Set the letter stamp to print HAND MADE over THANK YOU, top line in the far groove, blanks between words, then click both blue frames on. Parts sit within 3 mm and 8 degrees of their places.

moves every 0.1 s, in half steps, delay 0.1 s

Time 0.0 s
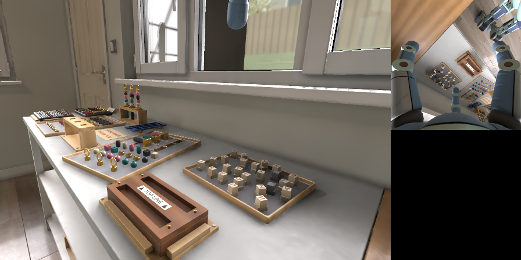C515 R510485280499600499412500547142t500418647i571541647m429541647e428397270

hold
B502500495
B506499481
B510498463
B515497449
B518496440
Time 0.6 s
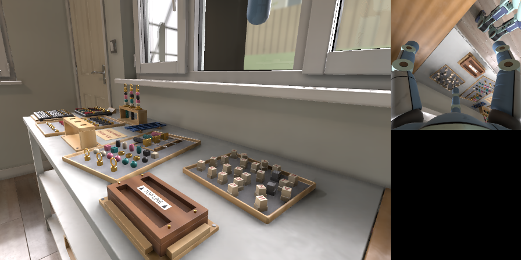C515 R514485275499600500415500553142t500418647i571541647m429541647e430397271

B518496438
B516496442
B513497453
B509498468
B504500486
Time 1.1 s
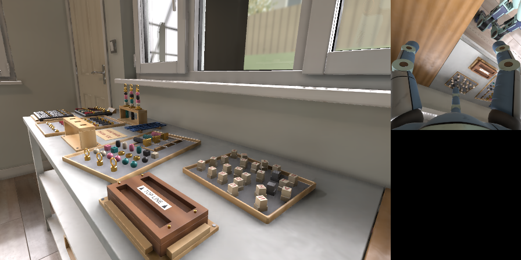C515 R520485259499600500428500570142t500418647i571541647m429541647e438397272

hold
hold
hold
hold
R500506516500504500500
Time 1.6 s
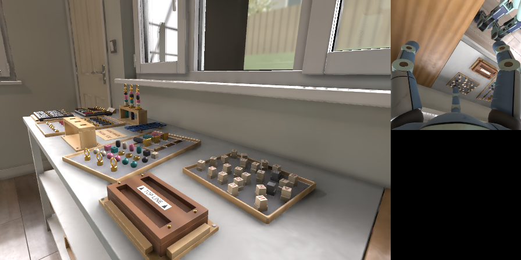C515 R520485258499600500429500571142t500418647i571541647m429541647e439397272

R500512536500510500500
R500520558500516500500
R500526576500518500500
R499532590500520500500
R498534598502520500500
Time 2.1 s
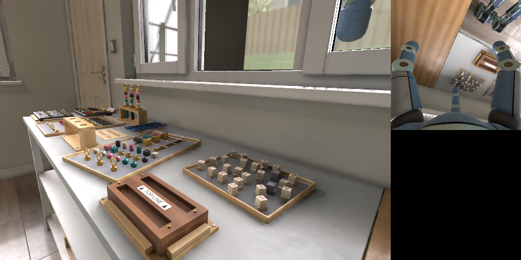C515 R520490272499600499438500579142t500418647i571541647m429541647e439397275

R500536602502518500500
R500536602502516500500
R500536602502516500500
R498536600502514498500
R498538602502514498500
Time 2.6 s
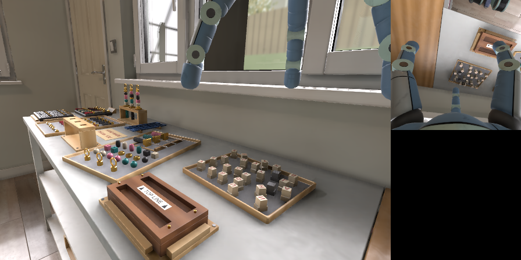C515 R520500300499600499452500588142t500418647i571541647m429541647e443400281

R498538602502516500500
R500538600502516500500
R500540600502516500500
R500540600502516500500
R498540598502516500500
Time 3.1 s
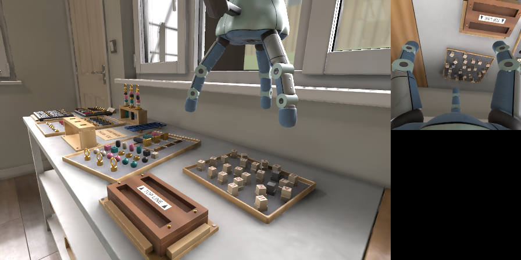C515 R519511328500600499466501594142t500418647i571541647m429541647e451406291

R499540588502516500500
R500538578502518500500
R499532564502516498500
R499528550502512498500
R499522534502508500500
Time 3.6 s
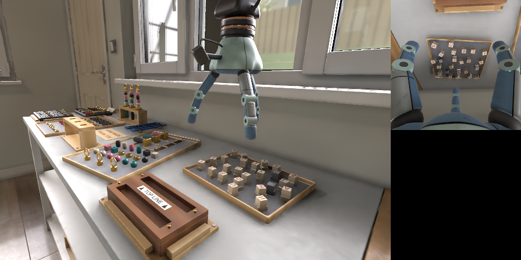C515 R519521349500600500480500598142t500418647i571541647m429541647e458416303

R500518518
R501510508500502500500
hold
hold
hold
hold
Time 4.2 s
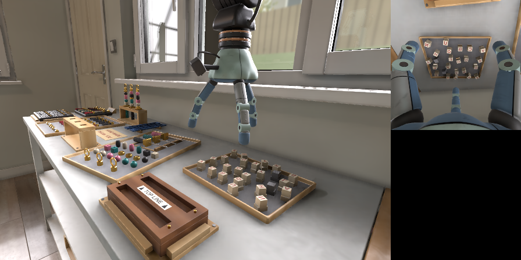C515 R519524353500600500484500599142t500418647i571541647m429541647e460419306

Rt500507500i492496501m488507493
Rt500523505i477487505m477513483
Rt500545507i469482506m475514481
Rt500544503i469482502
Rt500532499i469482498
Rt500516496i477487495
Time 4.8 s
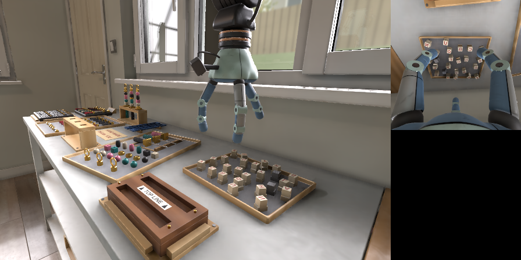C515 R519524353500600500483500599117t500458653i542525652m405555629e460419306

Rt500511495i485491495m499501499
hold
hold
Rt500501499
hold
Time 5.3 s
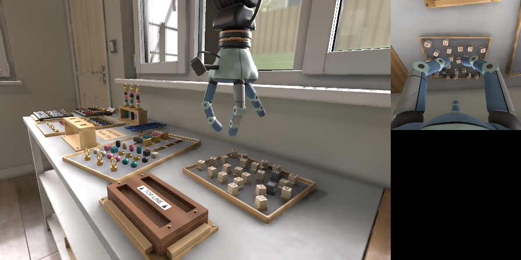C515 R519524353500600500483500599088t500479647i519511647m402557627e460419306

hold
R504502498500490500500
R510508497500476500500
R521520492500462500500
R531534487502452498500
R544552480502442498500
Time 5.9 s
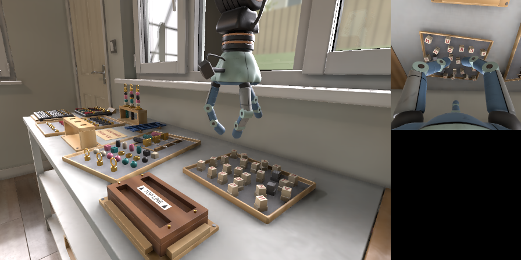C515 R521526352500600500467500594087t500479647i519511646m402557627e461420306

R551564477500436500500
R548564479498438500500
R540558482500444498500
R527542487500456498500
R517528490500466498500
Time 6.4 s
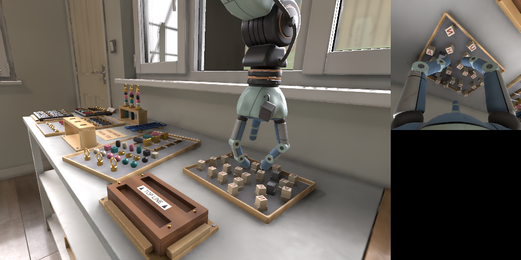C515 R533542347499600500422499563087t500479647i519511646m402557627e472432308

R511520493500476498500
R506516497500484500500
R504508498
hold
hold
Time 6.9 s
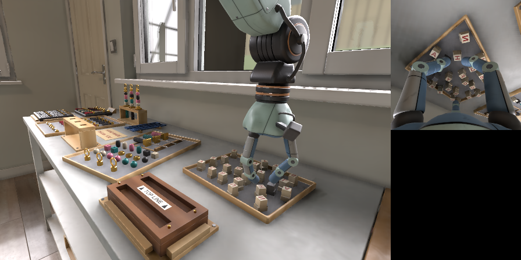C515 R536547345499600500411499545087t500479647i519511646m402557627e475436308

hold
hold
R496506502m499501498
R494512503
R496520502m499500499
R498524500500502498500m500499500
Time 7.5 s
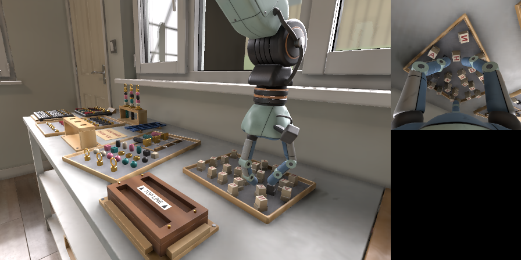C515 R535550346500600500411500546087t500479647i519511646m403556627e475436309

R500522500
R500514500500500500500
Rm499501499
Rm499501499
R500500500m499501499
hold
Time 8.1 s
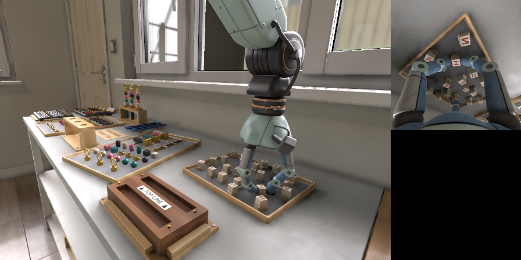C515 R535553346500600500411500546086t500480647i518510646m402556627e476438309

Rt500502500i498499500
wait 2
Rt500503500i498499500
hold
Rt500503500i498499500
hold
Ri498499500
Rt500502500
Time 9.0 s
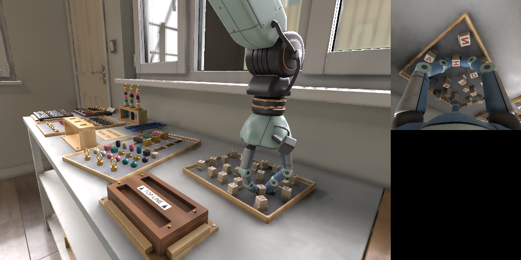C515 R535553346500600500411500546081t500484647i515509647m402556627e476438309

hold
Rt500503499i499498500
hold
Ri499497500
R500498500t500501499
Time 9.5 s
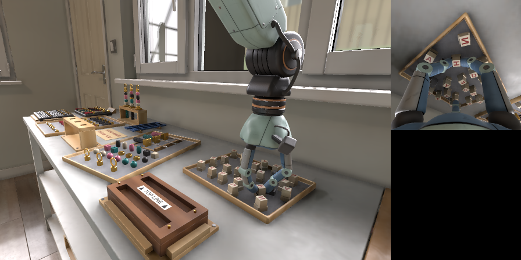C515 R535553346500600500411500546080t500485647i515509647m402556627e476438309

R500484500t500500499i498496499
R498466498500498500500
R485450492498488502500
R468444483494478503500
R441448468491466505500
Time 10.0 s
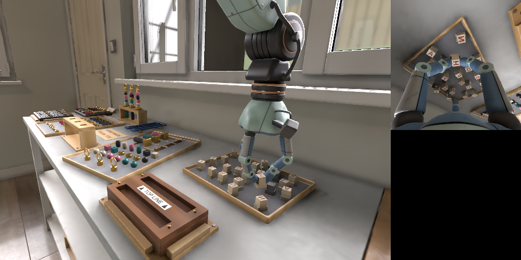C515 R533545344499600499409500541081t500484646i515508648m402556627e474433308

R418460455489460507500
R409472450489458507500
R409482450491460507500
R418492453491464507500
R428498458491468509500
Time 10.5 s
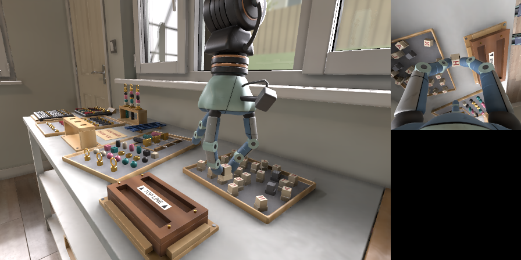C515 R511536332496599490400497505081t500484646i515508648m403556627e460417302

R441504468493470509500
R454508475493474507500
R470510483495480506500
R485510492498490504500
R494508497498496502500
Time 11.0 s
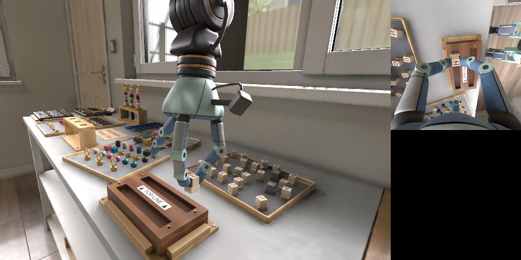C515 R498537324494598483402491482081t500484646i515508648m403556627e454412300

hold
R500500500500500502500
hold
R500500500
hold
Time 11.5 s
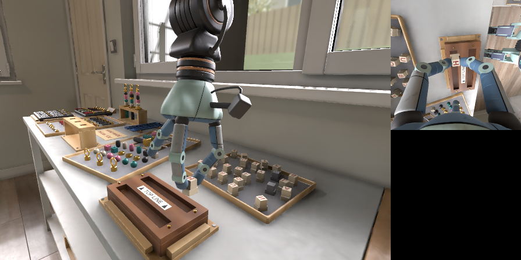C515 R498538324493598483402489481081t500484646i515508648m403556627e455412300

hold
R498506504495504506500
R495512508491506511500
R495518506493504509500
R498522502
R500520498
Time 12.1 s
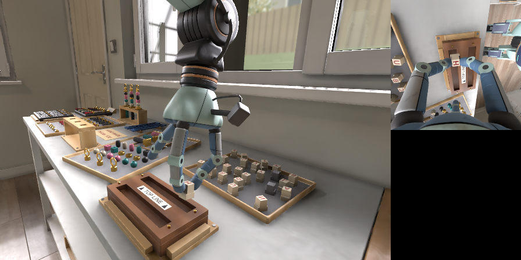C515 R497541325487597479403483485081t500484646i515508648m403556627e458416303

R502516498
R502510500
R500506500
R500504502
R504502502
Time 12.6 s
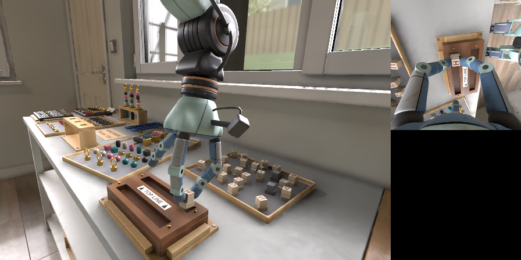C515 R497544325487597479403483485081t500484646i515508648m403556627e459418304

R504504502
R500504500
R498506496507500493500
R497508492513500487500
R497504490517500488500
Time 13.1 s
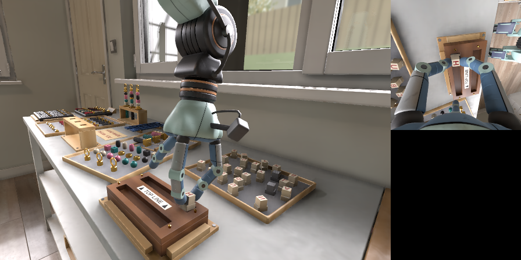C515 R497546324490598482402487484081t500484646i515508648m403556627e459417304

R501502490517500492500
R503502494514502499500
R502500498512502505500
R500500498508500505500
R500500498
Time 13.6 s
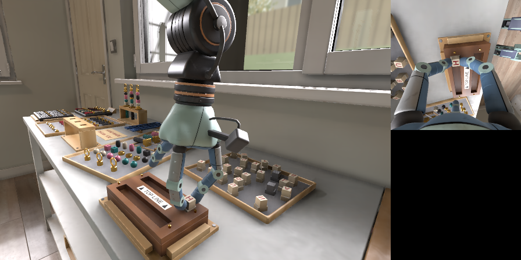C515 R497546323492600496402491484081t500484646i515508648m403556627e458414299

hold
hold
Rt500498500i502501500
hold
hold
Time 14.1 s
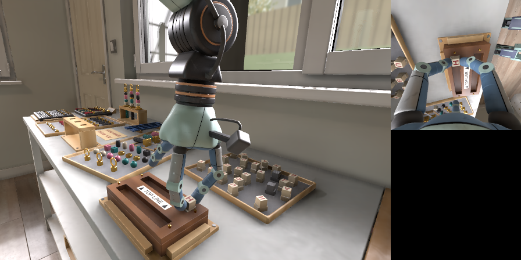C515 R497546323492600496402491484082t500483646i516508648m403556627e458414299

Rt500498500
Rt500497500i501501500
hold
Ri501502500
Ri501502500
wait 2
R500484500
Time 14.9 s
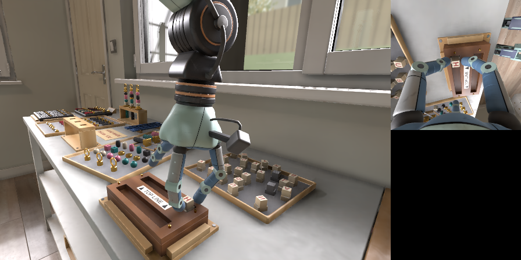C515 R497546323492600496402491484087t500479646i518511648m403556627e458414299

R506470503i500500499
R527468511
R552472521500500498500
R575482530502500496500
R587490535503500494500
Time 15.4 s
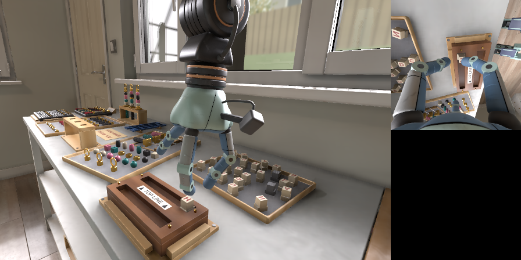C515 R503540326493600496402492484087t500479646i518511647m403556627e458413298

R591498537503500494500
R591502537
R591508537502500496500
R587512535503500494500
R579514532503500494500
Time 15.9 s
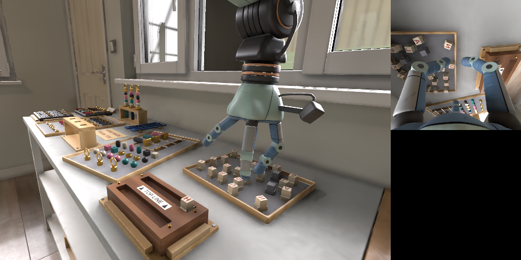C515 R528539336496600498401495483087t500479646i518511647m403556627e469425303

R568518527503500494500
R556522522
R543522516502500496500
R525520511
R512516505
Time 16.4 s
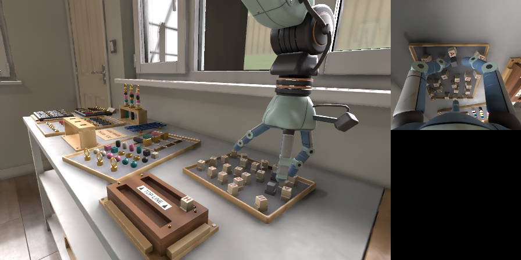C515 R545544343499600499401499483087t500479646i518511647m403556627e479440307

R504510502
hold
hold
hold
hold
R498508500
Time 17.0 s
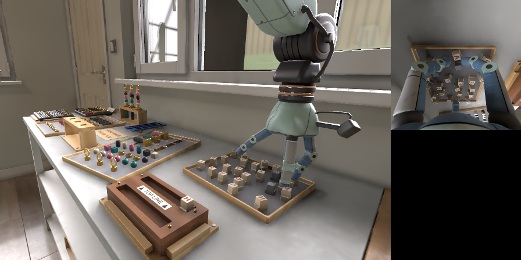C515 R547547344500600500401500483087t500479646i518511647m403556627e480442307

R494516499500498500500
R496522500
R498524500
R500522500
R500514500
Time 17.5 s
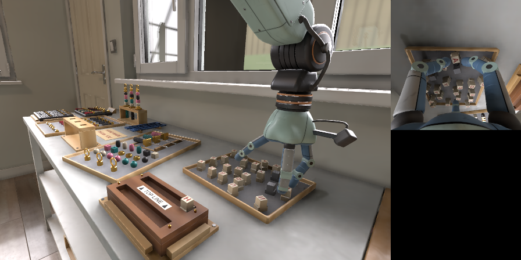C515 R546551343500600500402500483087t500479646i518511647m403556627e481443308

R500506500
hold
hold
Rt500502501i498499501
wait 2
Rt500503500i498498500
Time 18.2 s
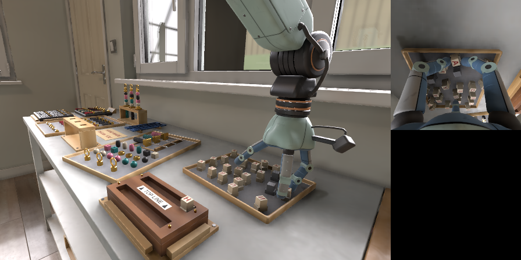C515 R546553343500600500402500483085t500480647i517510647m403556627e481444308

Rt500504499i497498499
hold
hold
Rt500503500i497497499
hold
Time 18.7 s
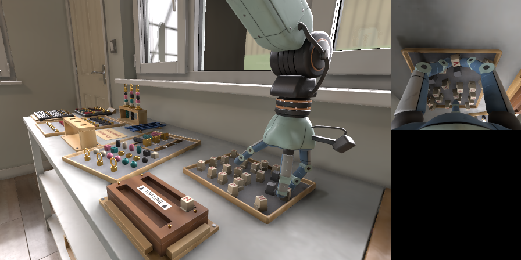C515 R546553343500600500402500483081t500484647i515509647m403556627e481444308

Rt500503500i497496499
Ri497495498
Rt500503498i498495498
R500498500t500502498
R500480500
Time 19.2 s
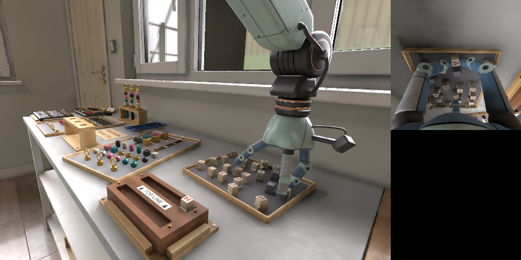C515 R546553343500600500402500483080t500484647i514508647m403556627e481444308

R500462500500504500500
R492456497500524500500
R486460497498546500500
R480470496496562502500
R476480496496572502500
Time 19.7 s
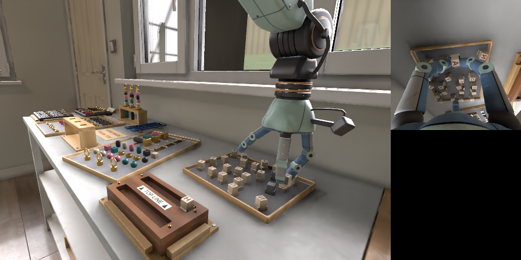C515 R544544343500600499400500500080t500484647i514508647m403556627e478439307

R471484493496576500500
R469486491496574500500
R463486488496576500500
R461488486496576500500
R457490484494574497500
